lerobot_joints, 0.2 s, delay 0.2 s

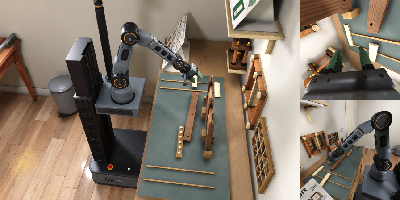R joints -11 9 126 -9 2 110, 530 93 160, 67 13 -73, -74 4 -67, 46. Torso joints 502. Base. Camera 459 -1241 1322, -12 69 -72, 99 14 -3
{"j1.pos": -11.3, "j2.pos": 9.2, "j3.pos": 125.5, "j4.pos": -9.3, "j5.pos": 2.2, "j6.pos": 109.9, "grip.pos": 49, "t1.pos": 501.6, "forward.pos": 0.0, "left.pos": 0.0, "turn_left.pos": 0.0}

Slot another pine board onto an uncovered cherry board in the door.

{"j1.pos": -21.8, "j2.pos": 20.1, "j3.pos": 107.9, "j4.pos": -8.9, "j5.pos": 31.4, "j6.pos": 118.0, "grip.pos": 49, "t1.pos": 501.6, "forward.pos": 0.0, "left.pos": 0.0, "turn_left.pos": 0.0}
